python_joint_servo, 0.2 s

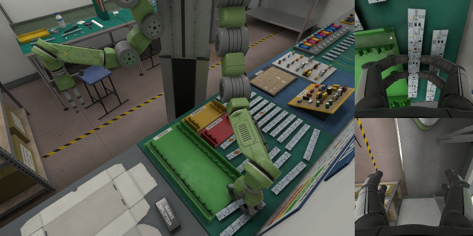R joints 55 -32 71 75 118 150 15, 278 -475 153, 0 0 -100, 67 74 0, 126, tips 18 -74 147, 18 74 147, -18 74 147, -18 -74 147. L joints 14 26 7 57 145 109 -8, 568 322 5, 1 0 -100, 75 66 0, 19, tips 18 18 129, 18 -17 130, -18 -17 130, -18 17 130. Torso joints 764. Base. Camera 834 160 736, -65 -16 -74, -19 98 -4
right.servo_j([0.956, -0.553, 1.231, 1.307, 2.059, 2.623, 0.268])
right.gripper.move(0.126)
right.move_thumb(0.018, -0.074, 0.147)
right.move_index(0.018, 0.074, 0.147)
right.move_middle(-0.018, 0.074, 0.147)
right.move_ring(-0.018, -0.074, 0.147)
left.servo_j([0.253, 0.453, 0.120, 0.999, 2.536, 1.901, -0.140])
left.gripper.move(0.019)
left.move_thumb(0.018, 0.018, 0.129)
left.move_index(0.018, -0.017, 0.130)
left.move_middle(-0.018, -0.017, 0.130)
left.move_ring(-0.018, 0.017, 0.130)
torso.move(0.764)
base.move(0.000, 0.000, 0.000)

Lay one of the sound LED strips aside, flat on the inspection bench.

right.servo_j([0.958, -0.553, 1.231, 1.307, 2.059, 2.622, 0.267])
left.servo_j([0.237, 0.382, 0.204, 1.087, 2.452, 2.054, -0.253])
left.gripper.move(0.004)
left.move_index(0.018, -0.014, 0.128)
left.move_middle(-0.018, -0.014, 0.129)
left.move_ring(-0.018, 0.012, 0.128)
